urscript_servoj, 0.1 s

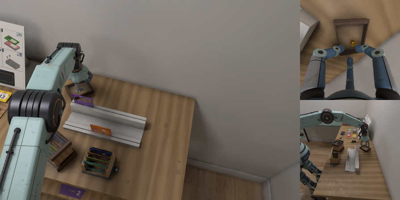R joints -18 64 43 -3 52 1, 698 229 864, 23 7 -97, 92 30 24, 34, tips 0 -25 146, 21 12 147, -22 13 147. Torso joints 285. Base. Camera 97 -197 1701, 59 9 -80, 28 -95 10
servoj([-0.3086, 1.1196, 0.7542, -0.0504, 0.9092, 0.0162])
rq_move(193)
set_thumb([0.000, -0.025, 0.146])
set_index([0.021, 0.012, 0.147])
set_middle([-0.022, 0.013, 0.147])
set_torso([0.285])
set_base([0.000, 0.000, 0.0000])

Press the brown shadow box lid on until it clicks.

servoj([-0.3129, 1.1230, 0.7464, -0.0496, 0.9118, 0.0155])
set_index([0.022, 0.013, 0.147])
